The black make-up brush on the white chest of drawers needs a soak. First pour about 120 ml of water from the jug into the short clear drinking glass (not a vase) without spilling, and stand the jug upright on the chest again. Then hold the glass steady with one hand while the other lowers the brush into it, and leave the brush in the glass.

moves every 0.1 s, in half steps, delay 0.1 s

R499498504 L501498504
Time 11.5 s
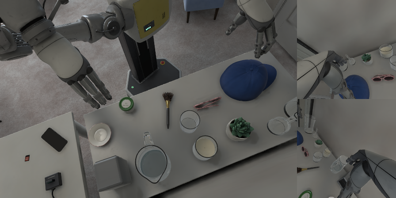C564 R448595308500600500566500425104t509490633i525612635m507613635r489613631e369597354 L560617350500600500434500575104t509510633i525388635m506387635r489387631e595590440

Rt500498500i500503499m500501500
R501498504t499491496i500512494m500507496r500503498
Rt498481490i500521487m500513491r500512493
Rt497476485i500524482m500521485r500522485
Rt498479486i500520482m500520484r500522483
Rt499488490i500512487r500519484
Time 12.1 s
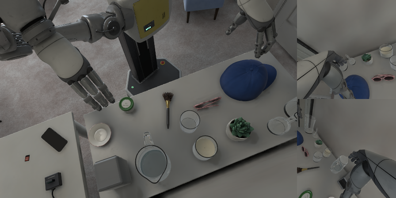C564 R449595308500600500566500425104t506466619i525637618m507633621r489633618e369597354 L560617350500600500434500575104t509510633i525388635m506387635r489387631e595590440

Rm500510491
hold
Ri500499501m500501499r500499501
R501500502499502498500t500502502i500495505m500494506r500495505
R502504499499506496500t501506504i500492508m500490509r500491508
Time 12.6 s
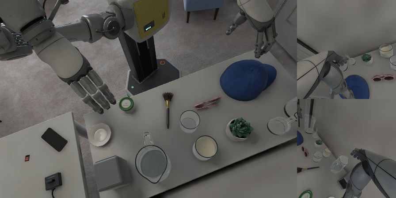C564 R449595308501600500565500424104t506461615i525641613m507640615r489641611e369597353 L560617350500600500434500575104t509510633i525388635m506387635r489387631e595590440

R506510494500512494500t501508508i500490509m500489510r500489509
R510518486499518489500t501512509i500489509m500489509r500489509
R514524481498526485500t501511508i500489509m500489509r500489509
R516530476498530480500t501512505i500488508m500489507r500489508
R516532474498532480500t501509504i500494504m500495504r500495504
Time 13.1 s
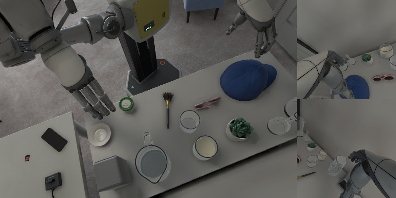C564 R452601303511599498550493414104t507476626i525625628m507623630r489624625e369604350 L560617350500600500434500575104t509510633i525388635m506387635r489387631e595590440

R518532474498534480500i500494503m500496502r500495503
R518532476498534479500i500497502m500498501
R518532476498534479500t499496498i500500501m500499500
R518534476498534479500t499504501i500494502m500495501
R520534475498534480500t500502501i500499501m500500501
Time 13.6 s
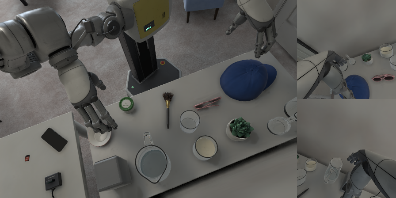C564 R457610295528596491520485403104t508481628i525619631m507619632r489619628e368613346 L560617350500600500434500575104t509510633i525388635m506387635r489387631e595590440

R520532477498532480500
R520532477498532480500m500502500
R518534476498534479500
R518534476498534479500
R518532476498534479500
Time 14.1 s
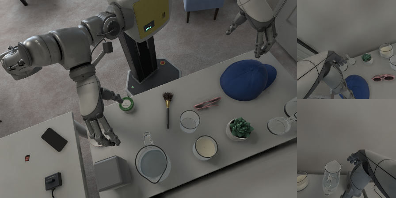C564 R463618287541589480488484402104t508484630i525619632m507619632r489619628e368612346 L560617350500600500434500575104t509510633i525388635m506387635r489387631e595590440

R520532477498534479500
R520530477498534479500e525382549
R517532478498534480500e543380544
R520534477500534481500e559398526
R520532475498534479500
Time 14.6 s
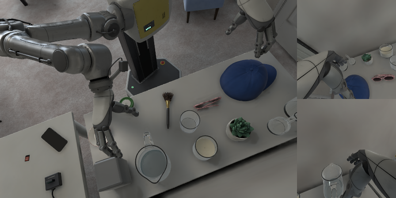C564 R468627280548581466457488411104t508484630i525619632m507619632r489619628e376587355 L560617351500600500434500575104t509510633i525388635m506387635r489387631e595590440

R520534475498534479500
R522534477498534479500
R521530479498532480500
R518526482499528483500e568474483
R512518487498522487500e548494479
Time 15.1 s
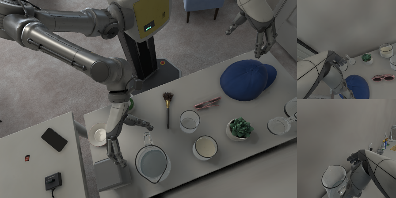C564 R474636272550572451432497427104t508484630i525619632m507619632r489619628e393575354 L560617350500600500434500575104t509510633i525388635m506387635r489387631e595590439

R509512492499514491500e529504480
R505506497500508494500e517504486
hold
hold
hold
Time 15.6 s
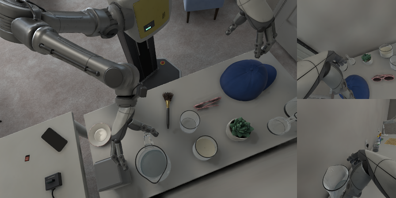C564 R475638271549569447427500432104t508484630i525619632m507619632r489619628e397575351 L560617350500600500434500575104t509510633i525388635m506387635r489387631e595590439

hold
hold
R499494504
R498494506
hold
hold
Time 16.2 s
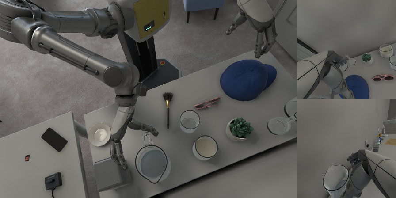C564 R475637271549569447427500432104t508484630i525619632m507619632r489619628e396575352 L560617350500600500434500575104t509510633i525388635m506387635r489387631e595590439

hold
R502500501
R505504497
R511510493e519506485
R516516488e522514477
R518524482e530512476
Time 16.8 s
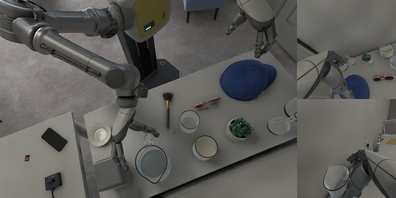C564 R477639270549569448427500432104t508484630i525619632m507619632r489619628e399577349 L560617350500600500434500575104t509510633i525388635m506387635r489387631e595590439

R520526481e534512477
R520526483e530514476
R519522485e528514477
R514516490e524510482
R511510493t500502501i500496502m500498501r500498501e519510487
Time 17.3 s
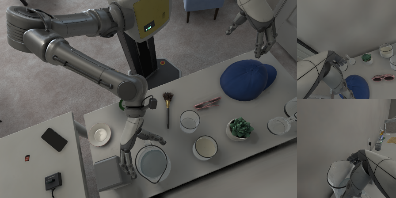C564 R482646264549570448427500432104t508484630i525619632m507619632r489619628e405579344 L560617350500600500434500575104t509510633i525388635m506387635r489387631e595590439

R505506497t501505503i500493503m500494503r500495503e513508491
R504502501i500493503e511504493
R501498502t501505502i500499500m500495502r500495502
Rt501506502m500495501r500495501
Rt500501500m500495500r500495501
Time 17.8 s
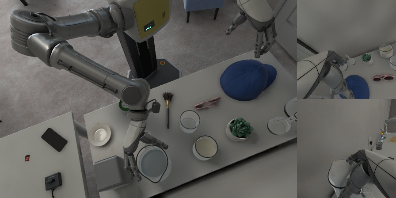C564 R483647263549569447427500432104t509489632i525614634m507613635r489614631e406580343 L560617350500600500434500575104t509510633i525388635m506387635r489387631e595590440

Rt500498500m500495500r500495500
Ri500501500m500495500r500495500
Rm500495500r500495500
Rm500495500r500495500
Rm500495500r500495500
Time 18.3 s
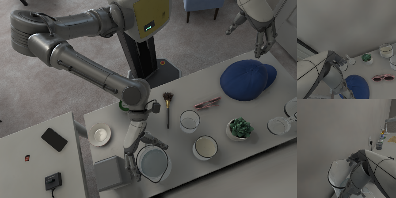C564 R483647263549569448427500432104t509488632i525616633m506605635r489606631e406580343 L560617350500600500434500575104t509510633i525388635m506387635r489387631e595590439

Rt500510503i500494502m500498500r499500500
Rt500529504i499484504m500493500r500502500
Rt501546503i499475505m500487500
R499498502t501548500i499475504m500483499
Rt501545498i499472504m500477498
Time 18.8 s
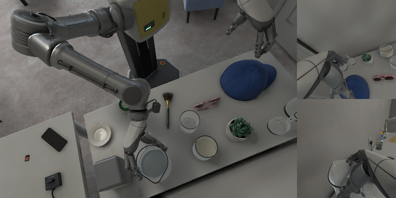C564 R483647263549569447427500432094t510498635i525611635m507605635r489605631e406580343 L560617350500600500434500575104t509510633i525388635m506387635r489387631e595590440

Rt500543498i499471505m499476498r500496500
R501496502t500543498
R501492504t500544498m499478498
R503488505t500546499i498472504m499480498
R501482504t500547499m499482498
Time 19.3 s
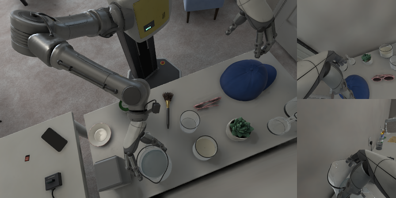C564 R483647263549569447427500432094t510496634i525610636m507602636r489601631e406580343 L560617350500600500434500575104t509510633i525388635m506387635r489387631e595590440

R501478504t500548499
R500476506t500548499i499474504
R500478508t500547499
Rt500547499
R498480508t499548499
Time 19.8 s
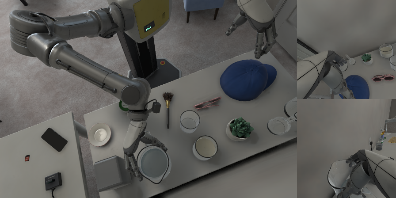C564 R483645263549569447427500432095t510495634i525610635m506602636r489601631e406580344 L560617350500600500434500575104t509510633i525388635m506387635r489387631e595590440

Rt499548499
Rt499548499
Rt499548499m501482498
Rt499548499
Rt498548499
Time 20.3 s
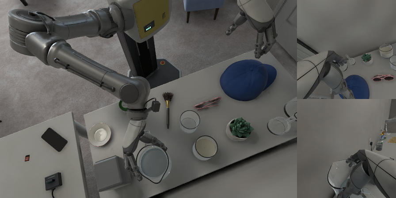C564 R483644263549569447427500432095t510495634i525610636m506602636r489601631e405580344 L560617350500600500434500575104t509510633i525388635m506387635r489387631e595590440

R500490508t498548499
Rt498548499
Rt498548499
R498490508502500501500t498548499
Rt498548498
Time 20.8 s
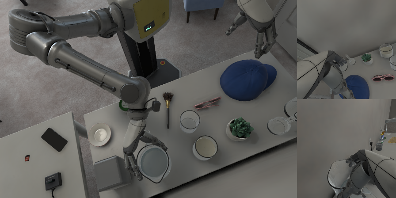C564 R483644263549569447427500432095t510495634i525610636m506602636r489601631e405580344 L560617350500600500434500575104t509510633i525388635m506387635r489387631e595590440

Rt497548498i499473504
R497488510500496500500t497548498
R498488512500492500500t497548498
R497490516500484500500t497548498
R495490517501476498500t497548498
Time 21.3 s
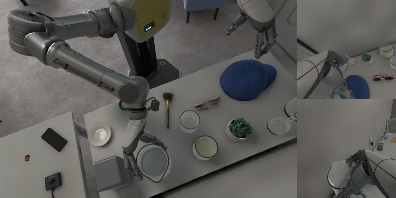C564 R483644264551569449430500429094t510495634i525609636m506602636r489601631e402581344 L560617350500600500434500575104t509510633i525388635m506387635r489387631e595590440

R494490519501470498500t497548498i499475503
R494490521501466498500t497548498
R495490524499462498500t496548498
R495490524499462498500t496548498m500481498
R495490522501462498500t496548498
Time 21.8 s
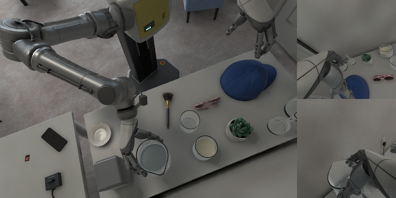C564 R483645268565568466453500412093t510496634i525606636m507602636r489601631e386590346 L560617350500600500434500575104t509510633i525388635m506387635r489387631e595590440

R495490522501464498500t496548498i500479503
R495490522501464498500t496548498
R497488522501464498500t496548498
R499490518499466498500t496548498
R497492516499472496500t495548498
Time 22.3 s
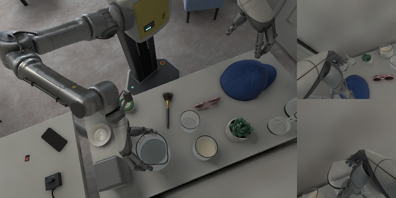C564 R482645273573568488483500401093t510496634i525607636m507602636r489601631e374600347 L560617350500600500434500575104t509510633i525388635m506387635r489387631e595590440

R496496511501482498500t495548498
R499498510501490498500t495548498
R499500510t495548498
R498500508t495548498
R498496508t495548498
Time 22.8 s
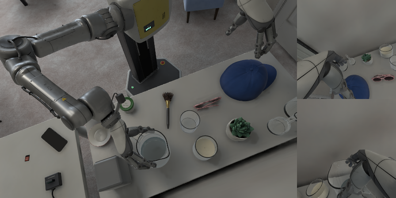C564 R482647275575566496495500400093t510496634i525607636m507602636r489601631e372603347 L560617350500600500434500575104t509510633i525388635m506387635r489387631e595590440

R498494506t495548498
Rt494548498
Rt494548498
Rt494548498
Rt494548497
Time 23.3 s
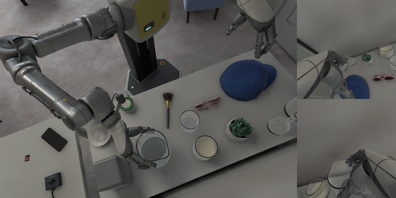C564 R482647274575566496495500400093t510496634i525607636m507602636r489601631e372603347 L560617350500600500434500575104t509510633i525388635m506387635r489387631e595590440

Rt494548497
R498492506t494548497m501481498
R498494506t494547497
R498496506t494547498
R502504507t494536500i499484503m500486499
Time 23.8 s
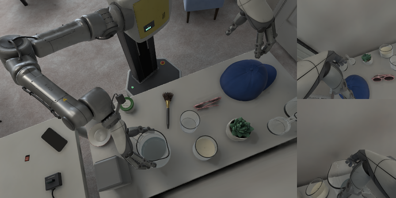C564 R482647274575566496495500400093t510496634i526607636m507602636r489601631e372603347 L560617350500600500434500575104t509510633i525388635m506387635r489387631e595590440

Rt498512501i499495501m500495500
Rt500499500i499500500m499500500
Ri499500500m500501500r500501500
Rr500502500
Rt500501500i500500501m500501500
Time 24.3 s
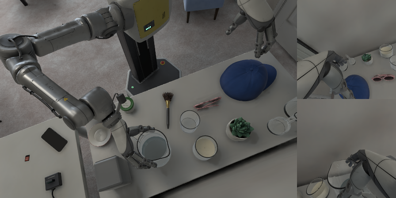C564 R483648275575566496495500400098t509492633i526610635m507604636r489601631e373602347 L560617350500600500434500575104t509510633i525388635m506387635r489387631e595590440

Rt500499500i500501500m500503500r500504500
Rt499495499i499506498m499509500r500509500
Rt499491497i499510495m499513497r500515497
Rt499491495i498513492m499511496r500513497
R499498504t499495497i499506496r500508497
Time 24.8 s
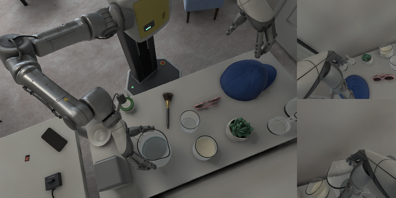C564 R483648275575566496495500400104t508486631i525618632m507614634r489614630e373602347 L560617350500600500434500575104t509510633i525388635m506387635r489387631e595590440

Rt500499499i500500499
Ri500496503m500501500
Ri500496503
Rt500501500
hold
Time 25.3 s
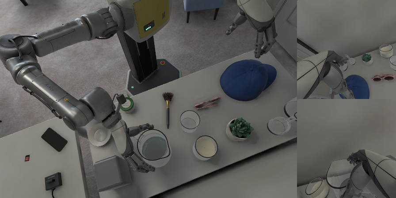C564 R482648275575566496495500400104t508483629i525619631m506619632r489619628e373602347 L560617350500600500434500575104t509510633i525388635m506387635r489387631e595590440

hold
R496494505
R490488505
R482480505
R474472504
R465466506
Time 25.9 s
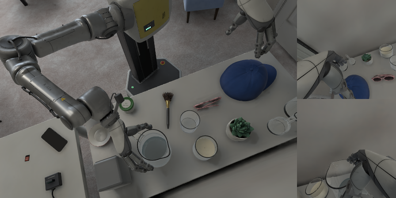C564 R480646275575566496495500400104t508484629i525618632m506619632r489619628e369606348 L560617350500600500434500575104t509510633i525388635m506387635r489387631e595590440

R460464507
R465466506
R471470506
R479476506
R486484504
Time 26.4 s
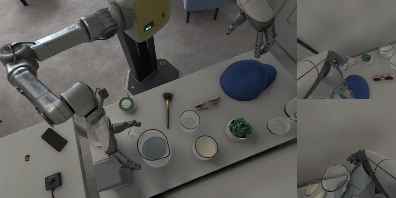C564 R471638275575566496495500400104t508484629i525618632m506619632r489619628e362616351 L560617350500600500434500575104t509510633i525388635m506387635r489387631e595590440

R493490504
hold
hold
hold
Lt500501500i500498500
Lt499508497i500490495m500494497r500498499
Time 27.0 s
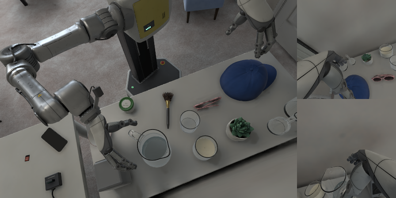C564 R470637275575566496495500400104t508484629i525618632m506619632r489619628e362617351 L560617350500600500434500575104t509510633i525387635m506387635r489387631e595590440

Lt498518491i500481489m500487492r500489494
Lt497524486i500475481m500479485r500479486
Lt498522485i500480483m500479484r500478484
Li500489489m500482485r500481484
Li500494493m500491492
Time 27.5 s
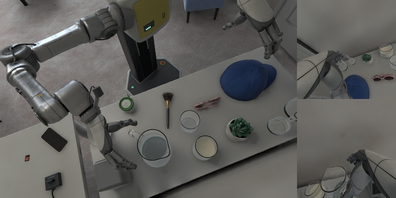C564 R470637275575566496495500400104t508484629i525618632m506619632r489619628e362617351 L560617350500600500434500575104t506536619i525361616m507362617r489363615e595590440

Lt500504496i500497496m500495495r500494494
Lr500498497
L498500501t500494506i500503503m500503503r500504503
R496498505 L493504496497500503500t501491509i500507507m500507507r500508507
R490496505 L483512487493498508500i500510509m500510509r500510510
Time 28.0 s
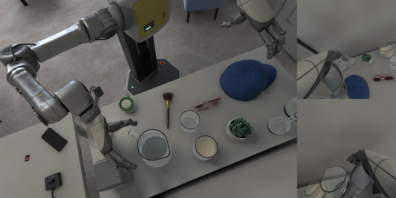C564 R469637276575566496495500400104t508484629i525618632m506619632r489619628e361617351 L559617350499600500434500575104t506533622i525361615m507361616r489361612e595591439

R483494509e489510509 L466524473490496514500t501492504i500511510m500511509r500511510
R476492511 L452534458486496519500i500511509m500511509r500511509
R467494513 L441544446480496523500t500498500m500505504r500506504
R464492514 L435550440477494528500i500505504m500505504r500505504
R462492516 L431554437476494530500t500500501i500503502m500504502
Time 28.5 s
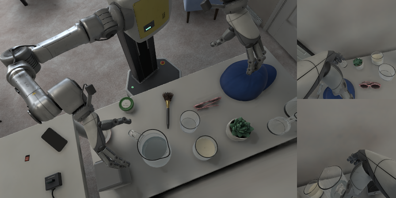C564 R463636277575566496495500400104t508484629i525618632m506619632r489619628e357623354 L546626337482597486431498573104t507525627i525375627m507373627r489374623e593600431

R462490516 L429554437478494531500t500500499e486562452
R464490516 L429554437476494530500t500499499m500502501
R464492516 L429554437476494530500t500498500
R464492514 L429556437476494530500t499500500i500501500
R462492514500498500500 L429556437476494530500t500496502i500504502m500502501
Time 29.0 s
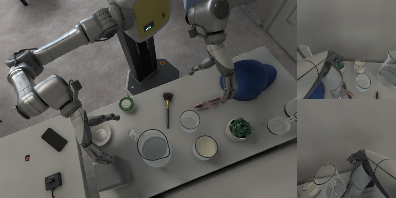C564 R453634280575566496494500400104t508484629i525618632m506619632r489619628e352632359 L527640319459585467429493570104t507523627i525377628m507377629r489376626e589617418

R462492514 L429556437477494528500t500498500i500500501m500500501e465584456
R462490516 L429556437477494528500t500498501i500501500m500501500e460584459
R462490516 L428556436476494530500t499492502i500504501m500502500
R464492514 L429556437476494530500t500499500i500499499m500499500
R469492513 L436550443477494527500t500501499
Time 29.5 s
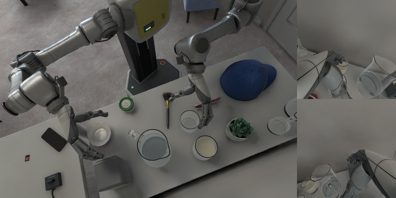C564 R443633283575566497495500400104t508484629i525618632m506619632r489619628e349640363 L508654301442565450428488568104t508517629i525381630m507379629r489376626e578639408

R473494513 L446542452480494523500m500498500e445580475
R480494511 L462530467487496517500e457554483
R487494509 L477518480490496512500e471536491
L492508493
hold
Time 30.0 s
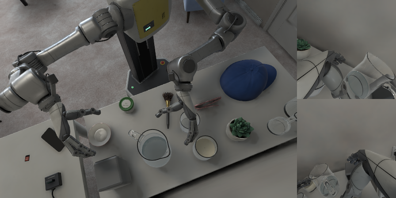C564 R438632285575566497495500400104t508484629i525618632m506619632r489619628e348642365 L499660292436551442427486567104t508521627i525377629m507377630r489376626e569652404

L501498502
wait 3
R501498502 L501496504
L501494504
R499498502
L501496504
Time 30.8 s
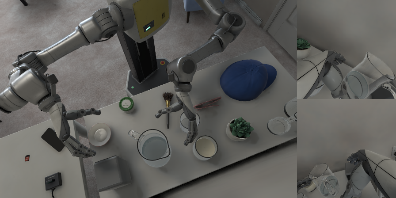C564 R438632285575566497495500400104t508484629i525618632m506619632r489619628e348642365 L499660292437551442427486567104t508521627i525377629m507377629r489376626e569652404

hold
hold
L498500499
L493504496
L483508487
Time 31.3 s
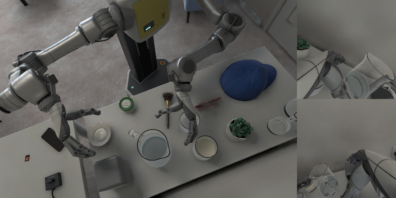C564 R438632284575566497495500400104t508484629i525618632m506619632r489619628e348642365 L499661292437551442427486567104t508521627i525377629m507377629r489376626e569652404

L475514478
L468518469
L464520466e448502478
L462516466e447488475
L466512467e451476477
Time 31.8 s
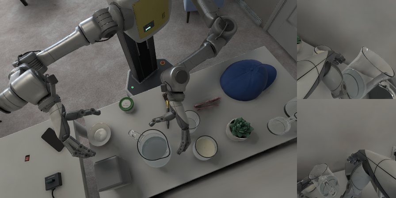C564 R438632284575566497495500400104t508484629i525618632m506619632r489619628e348642365 L491665283436551442427486567104t508521627i525377629m507377629r489376626e558652399

L471510470e456468478
L475506473498498499500e460464481
L477504478e464468487
R501496502 L482500484m500501500r500502501e466476488
L488500492t500496502i500503502m500505502r500505503e472482487
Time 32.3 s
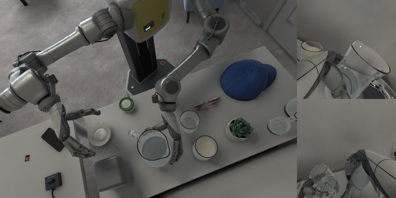C564 R438632284575566497495500400104t508484629i525618632m506619632r489619628e348642365 L484668276437551441427486567104t508521627i525377629m507377629r489376626e550645395

L493498496t501495503i500505503m500506503r500506503e483482495
Li500505503r500506503
Lt500499500i500505503m500504503r500506503
Lt499506497i500504503m500504503r500501500
Lt499507497i500505503m500504503
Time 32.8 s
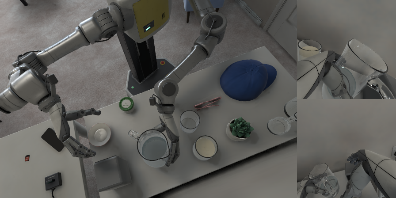C564 R438632284575566497495500400104t508484629i525618632m506619632r489619628e348642365 L483668275437551441427487567104t508518629i525383633m506384634r489382629e548642394

Li500506503m500505502r500499499
Li500502500m500506500
Li500501500m500506500
Lt500491503i500505501m500503500r500501500
Lt499474507i499516504m500508501r500504501
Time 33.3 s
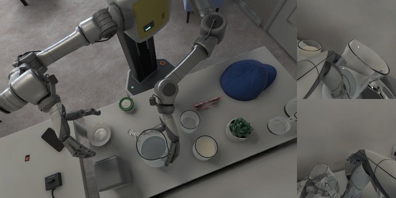C564 R438632284575566497495500400104t508484629i525618632m506619632r489619628e348642365 L483668275437551441427487567104t507522627i525387634m507388635r489382628e548642394

Lt500458507i499526505m500514501r500506502
Lt499461505i499526504m500517501
Lt499459502i498531502m499523500r500504501
Lt499460501r500504501
L499496502t498460501
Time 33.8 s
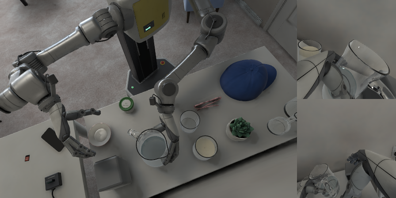C564 R438632284575566497495500400104t508484629i525618632m506619632r489619628e348642365 L483668275437551441427487567104t509511631i525393636m507389635r489385630e548643394

Lt498461501m499523499r500504501e492488498
L501490502t498462501r500505501e495472496
L501482502t497462501m499524500e495466496
Re499494502 L502472507501500502500t497462501e499476498
L500462513503498505500t497463500i499531502e500488500
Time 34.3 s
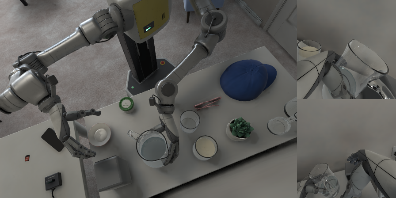C564 R438632284575566497495501400104t508484629i525618632m506619632r489619628e348642365 L483667275437551441427486567104t509510632i524391635m506388635r488384629e548638394

L501458523505498510500t496463500m501526499r502506502
L502460534509498513500t495464500
L504464541511496518500t495464500
L502474547514494523500t494465500r501508502
L501486557514492529500t494465499r501509502
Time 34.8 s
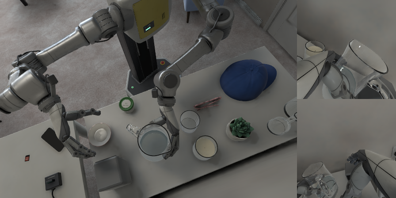C564 R438632284575566497495500400104t508484629i525618632m506619632r489619628e348642365 L483660282433547443427472562104t509509633i525389634m507386635r489382629e555636396

L500492563515492532500t494465499
L500496567517492532500t493466499i499534503e540522519
L499496571517492532500t493467499e535522515
L501496573515490532500t492467499m499530500e538528520
L498496575515490534500t492467499i498535503e533542521
